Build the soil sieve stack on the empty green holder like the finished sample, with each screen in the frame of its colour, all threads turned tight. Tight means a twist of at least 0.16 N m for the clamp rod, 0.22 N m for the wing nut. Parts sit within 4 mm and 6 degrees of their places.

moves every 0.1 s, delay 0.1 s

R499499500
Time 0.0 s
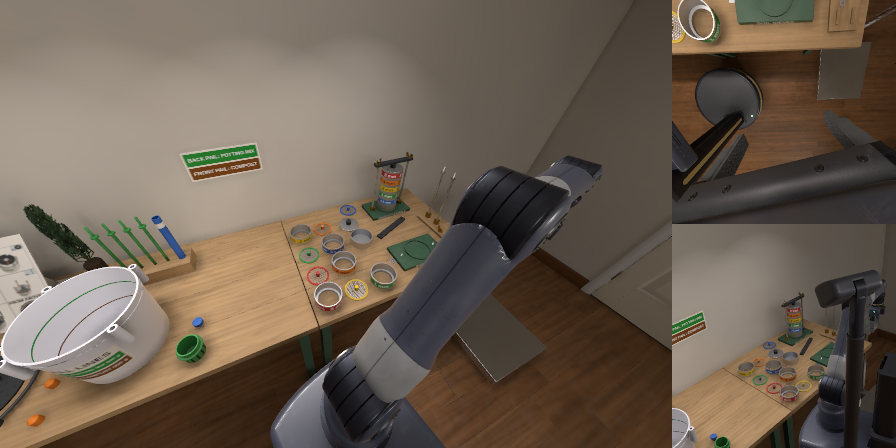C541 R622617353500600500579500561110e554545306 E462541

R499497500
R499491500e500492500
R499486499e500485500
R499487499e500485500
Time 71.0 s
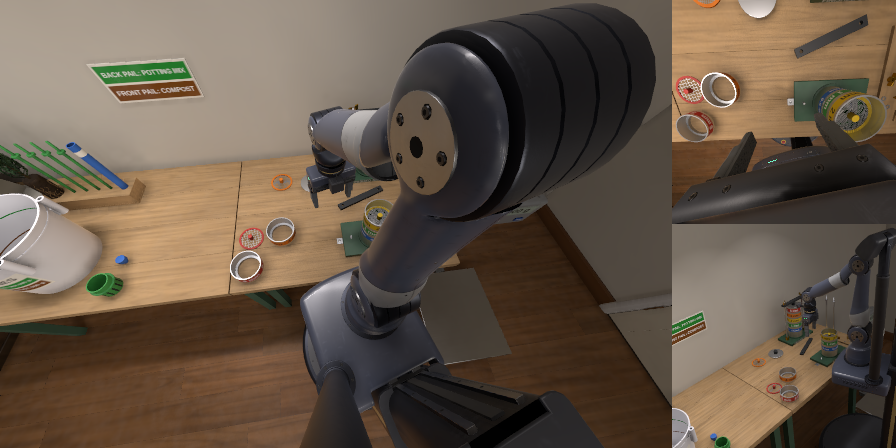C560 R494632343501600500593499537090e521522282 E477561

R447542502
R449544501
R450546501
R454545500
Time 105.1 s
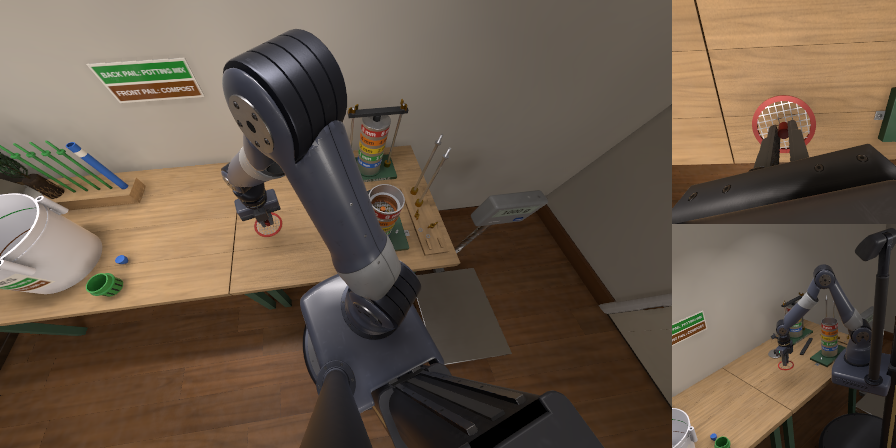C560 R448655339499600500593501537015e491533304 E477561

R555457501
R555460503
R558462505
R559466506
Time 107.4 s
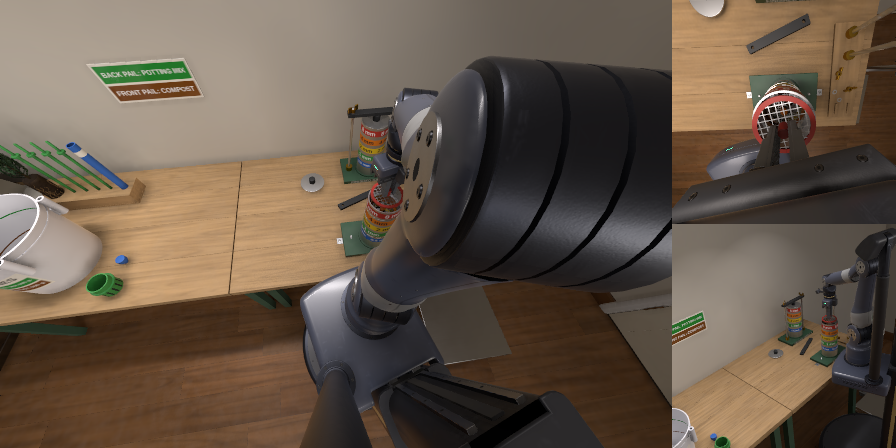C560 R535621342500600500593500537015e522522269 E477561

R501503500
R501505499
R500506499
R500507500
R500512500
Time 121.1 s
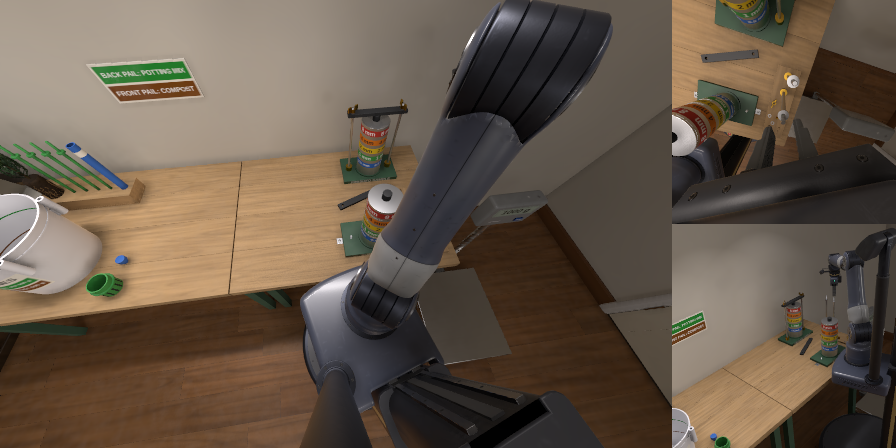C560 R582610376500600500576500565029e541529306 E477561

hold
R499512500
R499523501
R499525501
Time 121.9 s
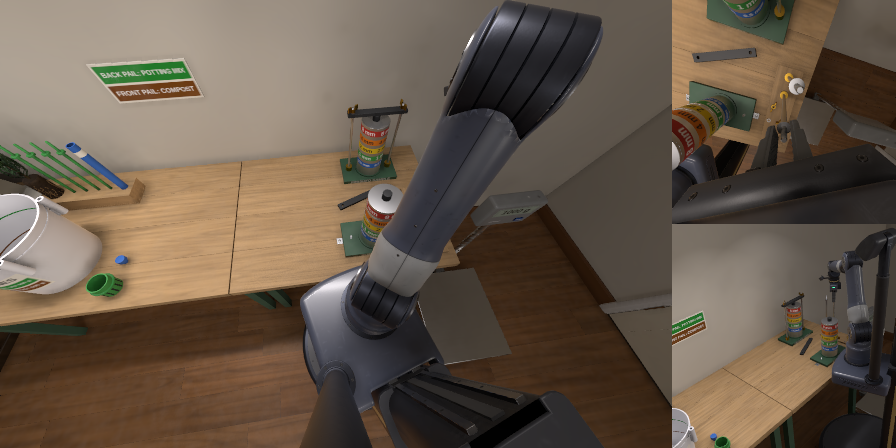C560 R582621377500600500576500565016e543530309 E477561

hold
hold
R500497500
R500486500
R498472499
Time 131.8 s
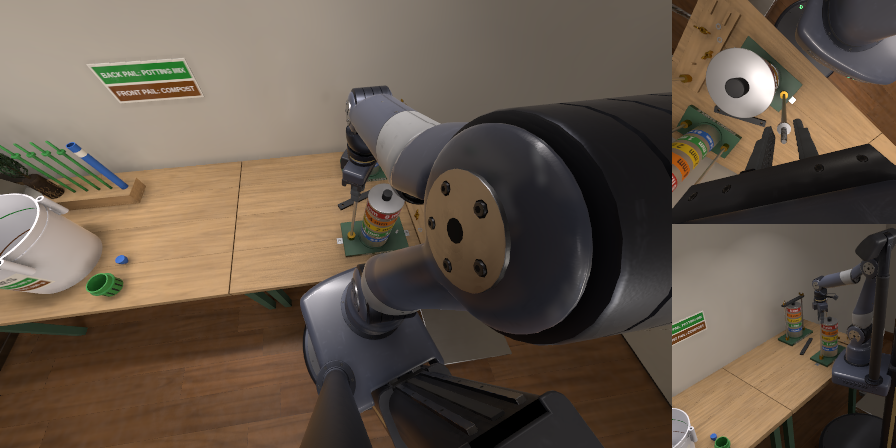C560 R514618339500600500466500406029e525523264 E477561

R501502500500444500500
R500502500500445500500
R500502501500445500500
R500502501500445500500
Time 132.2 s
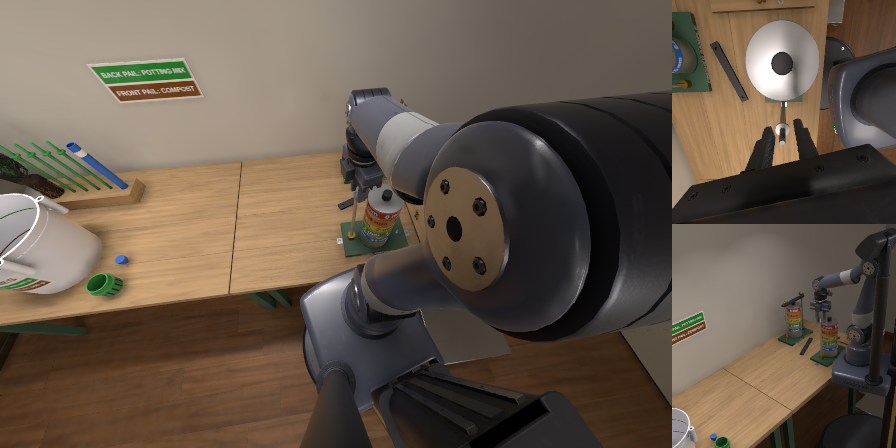C560 R514619339500600500548500412029e525523264 E477561

R500502500500444500500
R500502500500444500500
R500502500500445500500
R500502500500445500500
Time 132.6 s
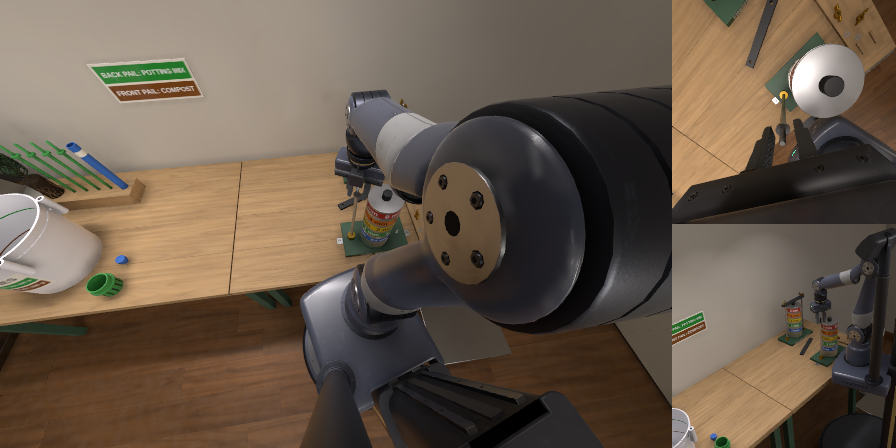C560 R514620339500600500598500478029e525523265 E477561

R501502500500445500500
R501502500500444499500
R500502501500445499500
R500502501500445500500
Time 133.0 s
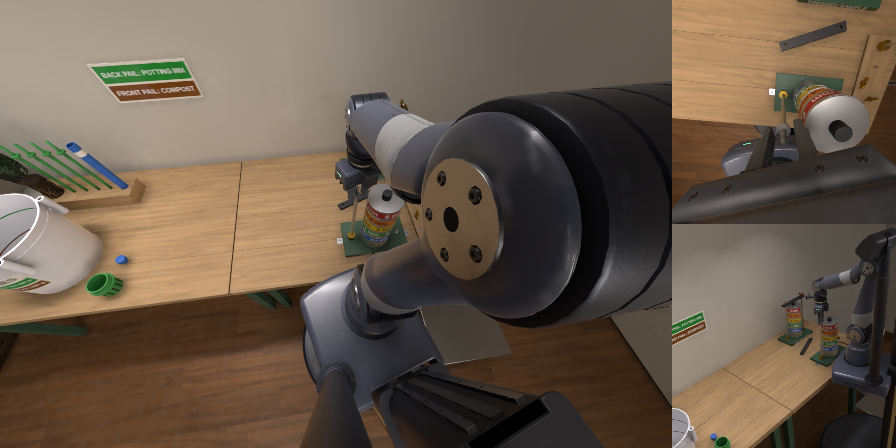C560 R514621339501600500581500558029e525523265 E477561

R500502500500444500500
R500502499500445500500
R500501500500445500500
R501500500500453500480
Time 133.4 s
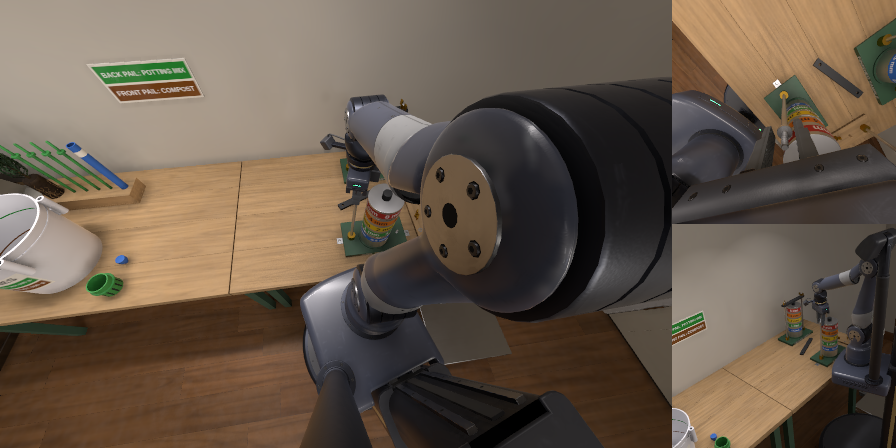C560 R514622339500600500511500599029e525523266 E477561

R501500500500491500500
R500500500500533500500
R501500499500552500500
R501500499500556500500
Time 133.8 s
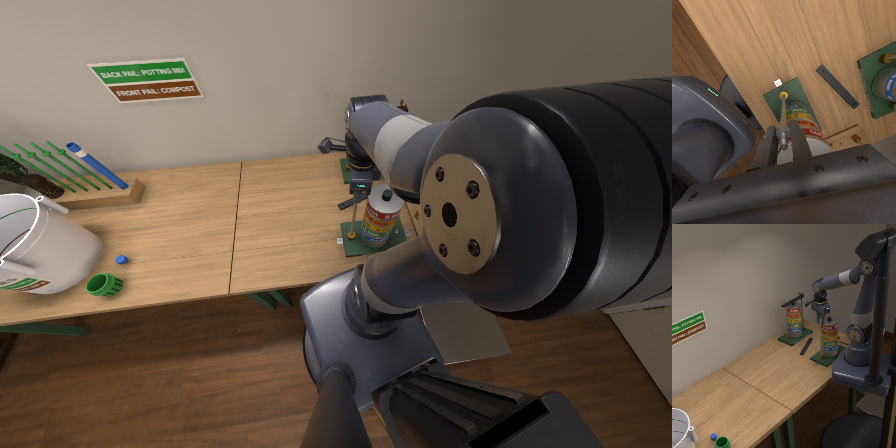C560 R514622339500600500516500599020e525523266 E477561

R501500499500556500500
R501500500500556500500
R501500500500556500500
R501500500500555501500
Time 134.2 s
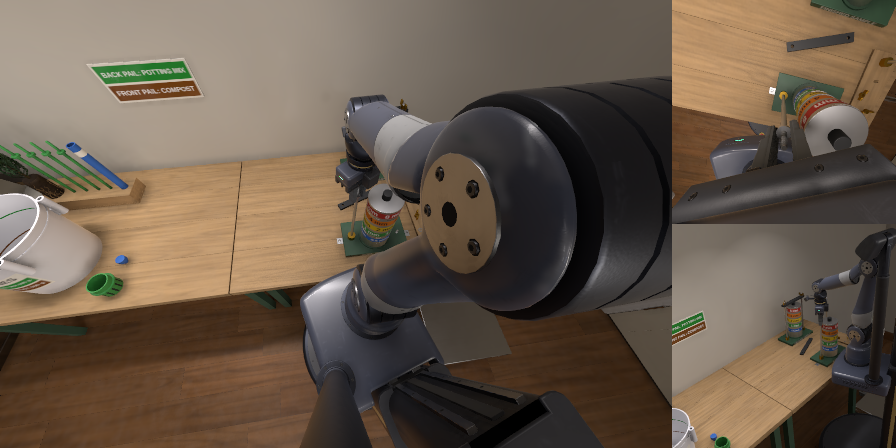C560 R514622339501600500585499553019e525523266 E477561

R501500500500555501500
R501500500500555500500
R501500500500555500500
R501500500500556500500
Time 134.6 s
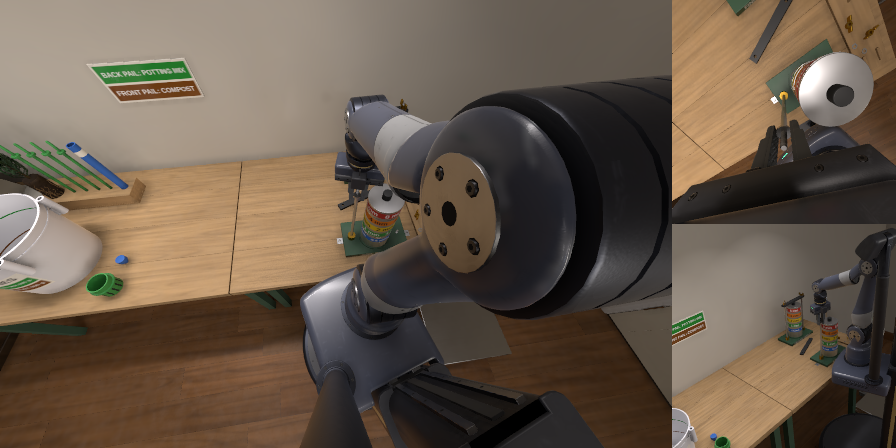C560 R514622339500600500596500472019e525523266 E477561

R501500500500555500500
R501500500500555500500
R501500500500556500500
R501500499500556500500
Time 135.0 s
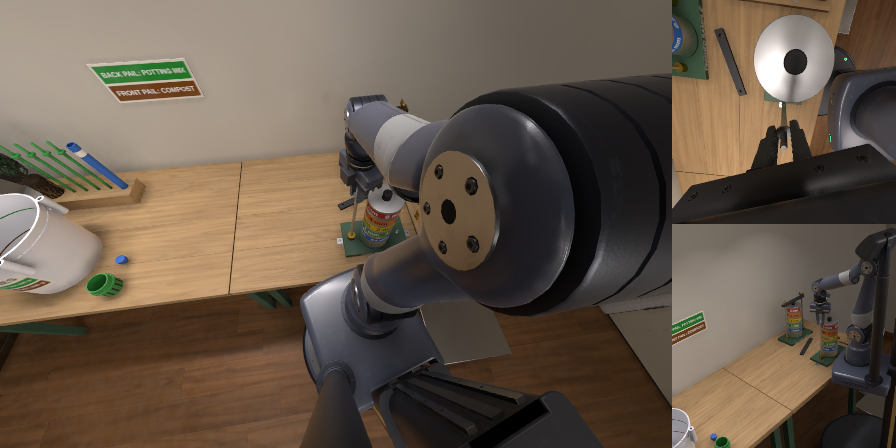C560 R514622339501600500543500410019e525522266 E477561

R501500499500556500500
R501500499501556500500
R502500499501555500500
R502500499500555500500
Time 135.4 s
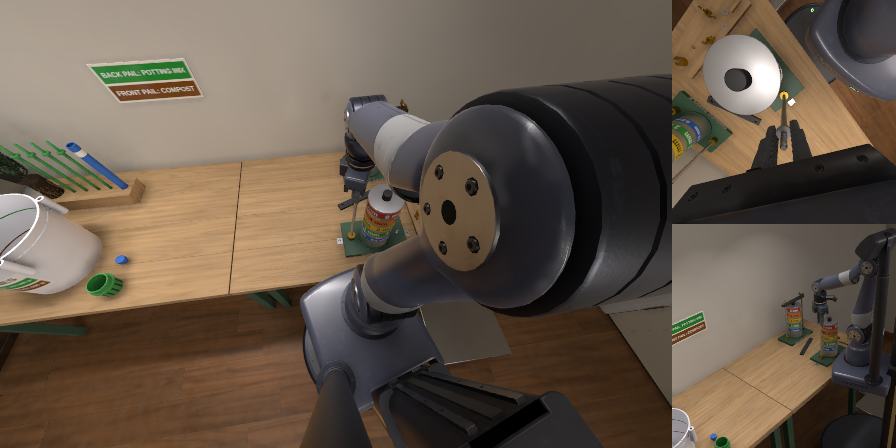C560 R514622339500600500461500408019e525522266 E477561

R501500499500555500500
R501500499500552500500
R501500499500533500500
R501500499500511500500
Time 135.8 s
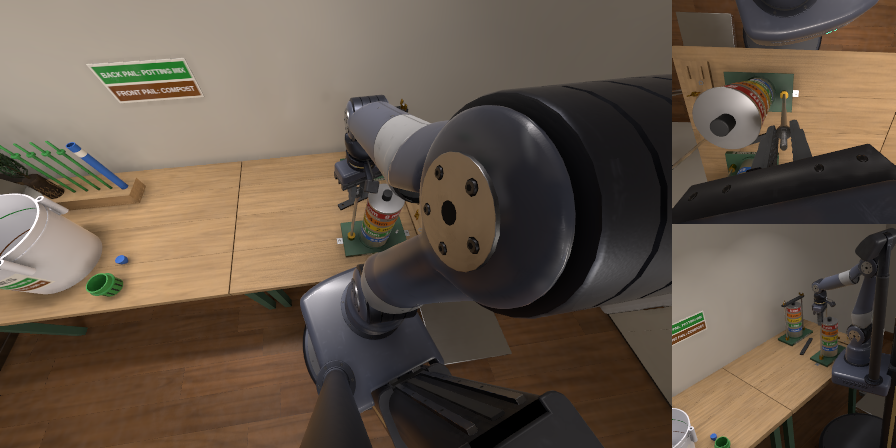C560 R514622339500600500408500461019e525523266 E477561

hold
hold
R501500499500476500510
R501500499500453500500
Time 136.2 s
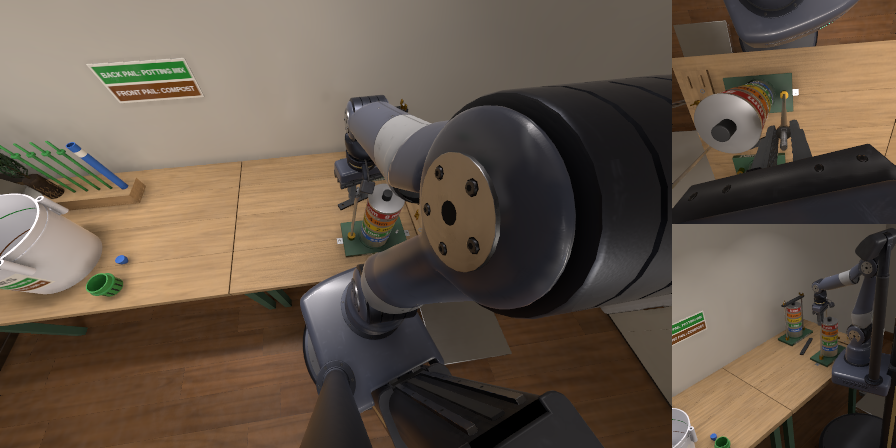C560 R514622339500600500408500461019e525523266 E477561

R501500499500445500500
R501500500500444500500
R500500501500445500500
R500499501500444500500
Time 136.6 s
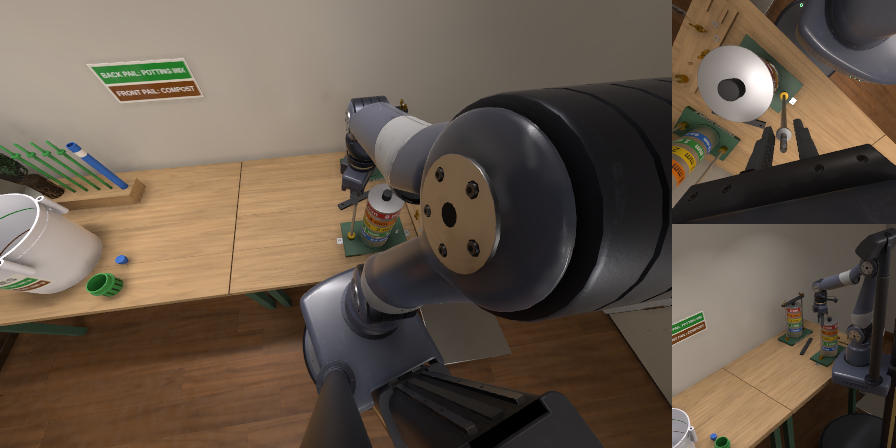C560 R514622339500600500466500406029e525523266 E477561

R500499500500444500500
R500500500500445500500
R500500500500445500500
R501500501500444500500
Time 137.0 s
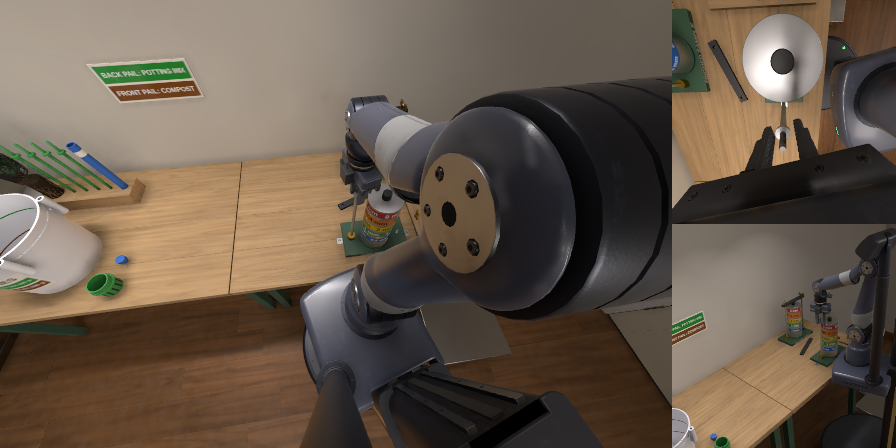C560 R514622339500600500549500413029e525523266 E477561

R501500500500445499500
R500500500500445499500
R500500500500445500500
R500500501500444500500
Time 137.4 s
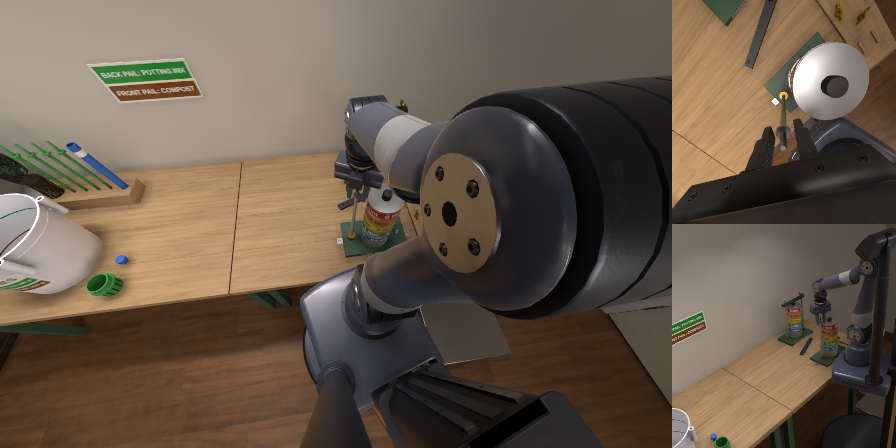C560 R514622339500600500598500478029e525523266 E477561

R500500500500444500500
R500500500500444500500
R501500500500445500500
R501500501500445500500
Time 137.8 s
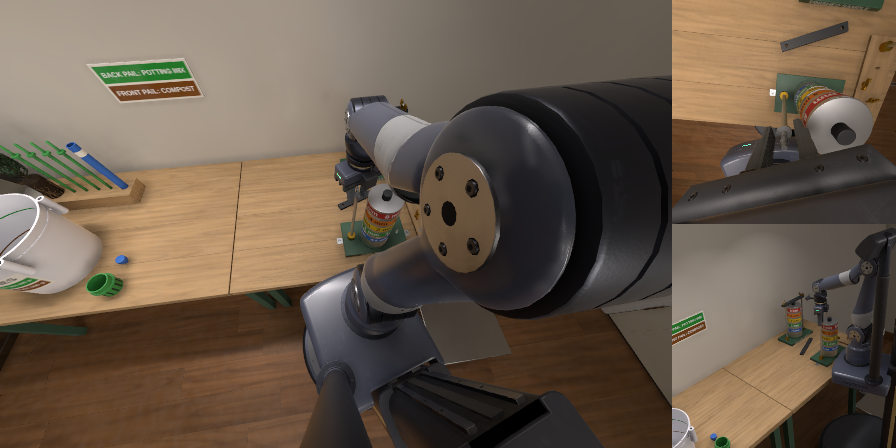C560 R514622339500600500581500558029e525523266 E477561

R500500500500444499500
R500500500500445499500
R500499500500445500500
R501499500500453500480
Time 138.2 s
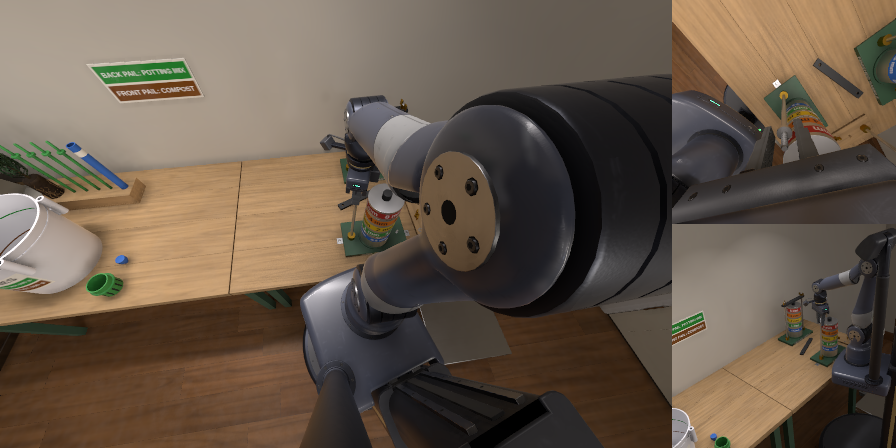C560 R514622339500600500511500599029e525522266 E477561

R501500500500491500500
R500500500500533500500
R500500500500552500500
R500500500500555500500
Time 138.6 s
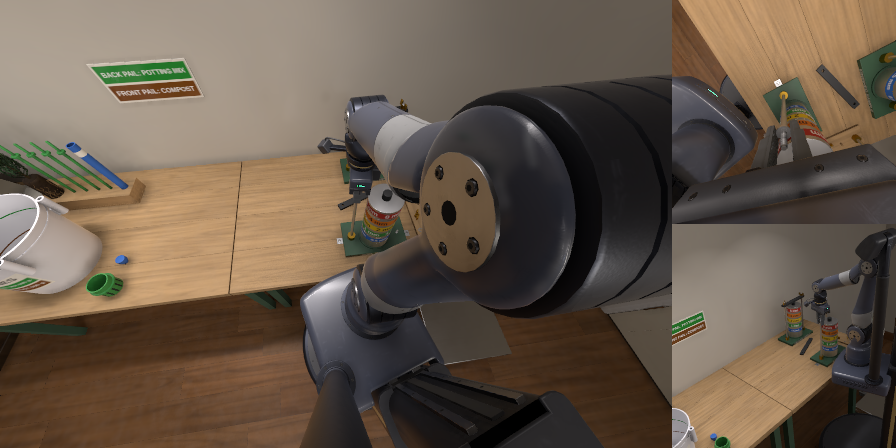C560 R514622339500600500516500599020e525523266 E477561

R500500500500556500500
R500500500500556500500
R500500500500556501500
R501500500500555501500
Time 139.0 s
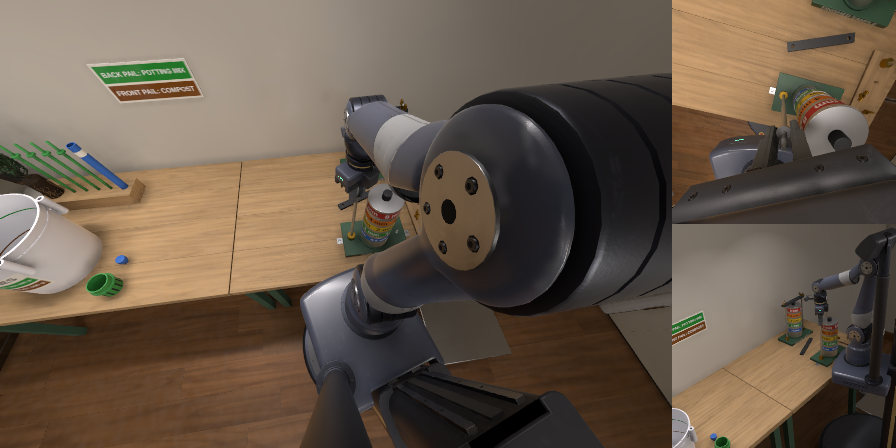C560 R514622339501600500585500553019e525522266 E477561

R500500500500555500500
R500500500500555500500
R501500500500556501500
R501500500500556501500
